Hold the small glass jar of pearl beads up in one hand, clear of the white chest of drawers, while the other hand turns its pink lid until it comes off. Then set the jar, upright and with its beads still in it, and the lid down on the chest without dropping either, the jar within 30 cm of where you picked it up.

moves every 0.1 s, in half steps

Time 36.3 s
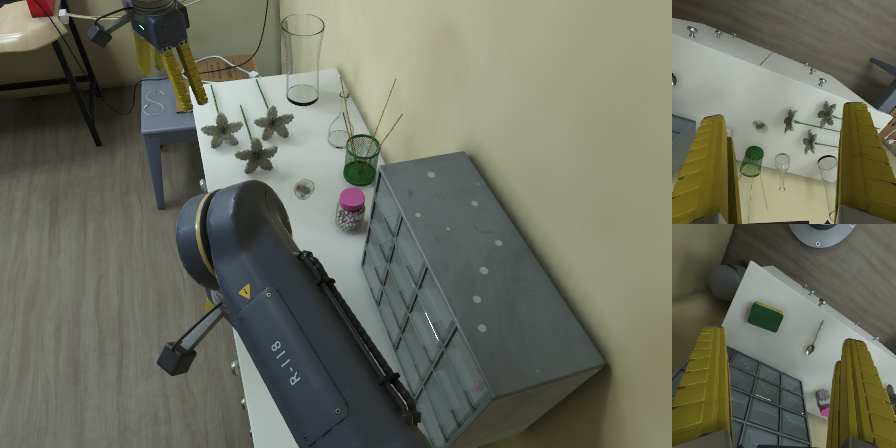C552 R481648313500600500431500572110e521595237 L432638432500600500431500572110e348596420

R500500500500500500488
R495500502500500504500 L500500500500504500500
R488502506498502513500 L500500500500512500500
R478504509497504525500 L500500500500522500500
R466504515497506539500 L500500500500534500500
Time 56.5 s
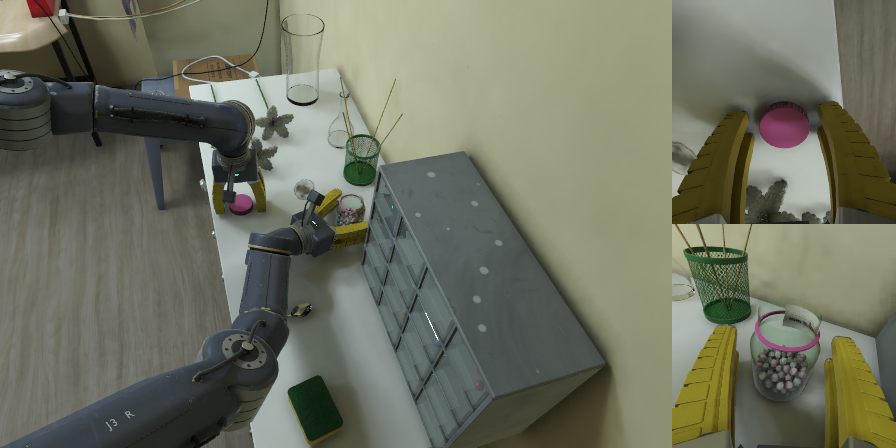C552 R520708423574521564566500425094e473659308 L455715431500600501401500489073e379629400

R490496493 L498494499
R480492482 L498480499
R470488470 L500462500
R458482462e532510456 L500444500e491460520
R450472456 L500428500e488450521
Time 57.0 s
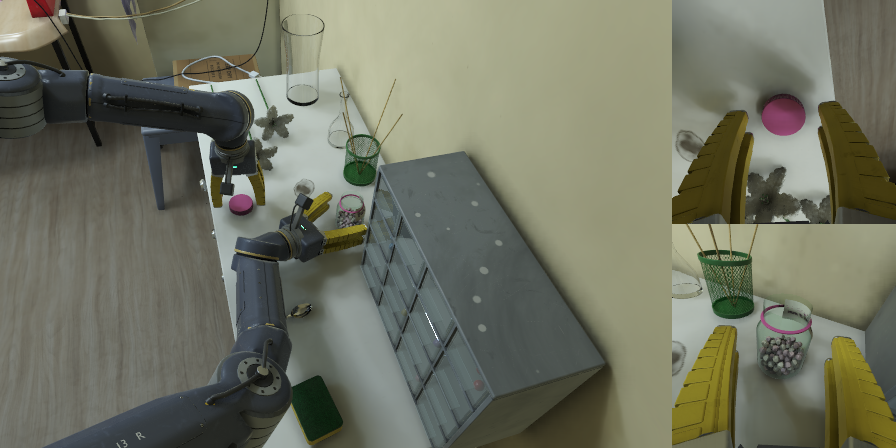C552 R515706418574521564566500425094e479661299 L455709430500600501401500489074e376624404

R450454456 L500420500e488448521
R456436462 L499420502
R465430470 L500428500
R472436476 L500440500
R479452483 L500456500
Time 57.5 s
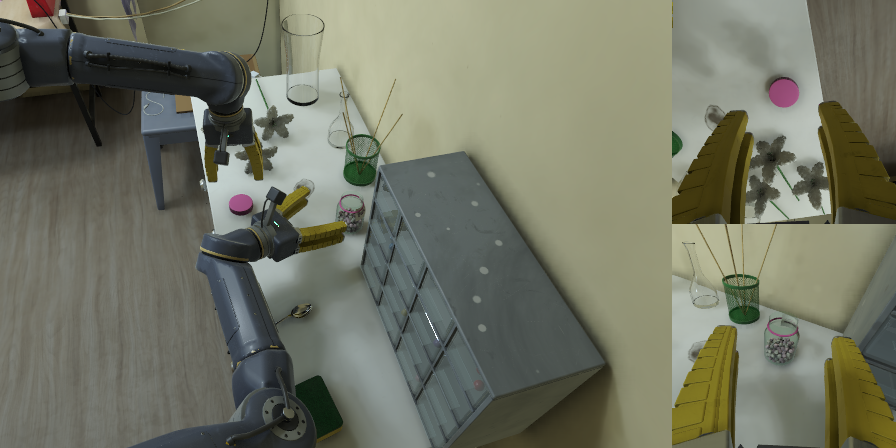C552 R502690407573521565566500425094e486662289 L455687430500600501401500489074e373611409

R487468490 L500472500
R494484495 L500484500
L500494500
R500498500
hold
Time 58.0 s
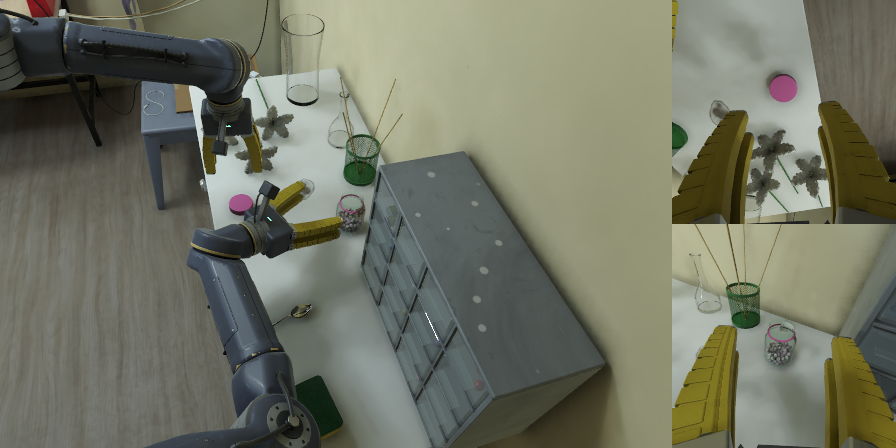C552 R500685405574521564566500425094e487661287 L455683431500600501401500489074e372608409

hold
hold
hold
hold
hold
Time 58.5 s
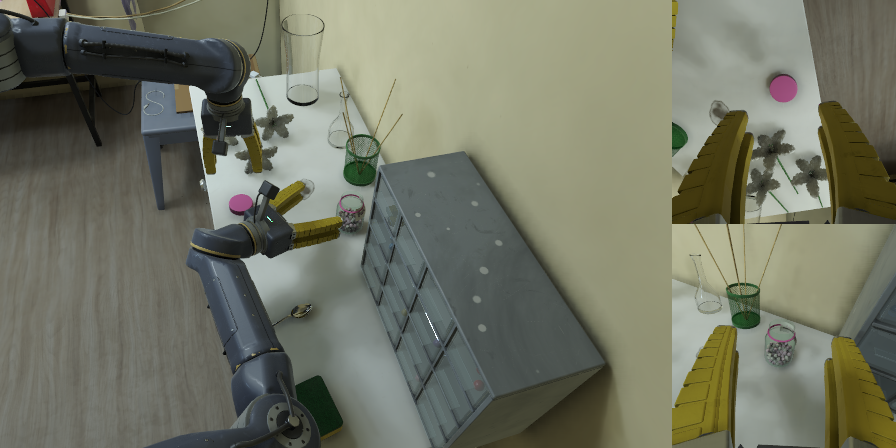C552 R500685405574521564566500425094e487661287 L455683431500600501401500489074e372609409

done
